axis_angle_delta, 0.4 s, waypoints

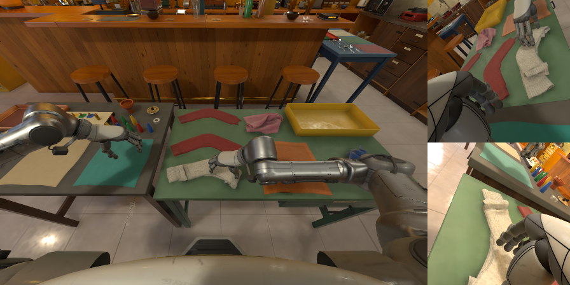R 422 -43 838, 0 0 -100, 38 93 0, 93, tips 10 -4 134, 25 106 136, 7 106 136, -12 106 131. L 461 343 940, 0 0 -100, -50 87 0, 69, tips 12 -8 134, 25 -94 135, 7 -93 135, -11 -94 131. Base. Head 0 50. Camera 129 2 1397, 64 0 -77, 0 -100 0

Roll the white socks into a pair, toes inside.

right position: 0.0 0.0 -1.3; rotation: 0.89 -0.43 0.17 0.2; gripper: 9.3; thumb: 0.0 0.0 0.0; index: 0.0 0.0 0.0; middle: 0.0 0.0 0.0; ring: 0.0 0.0 0.0
left position: 0.0 0.0 0.0; gripper: 6.9; thumb: 0.0 0.0 0.0; index: 0.0 0.0 0.0; middle: 0.0 0.0 0.0; ring: 0.0 0.0 0.0
base: 0.0 0.0 0.0
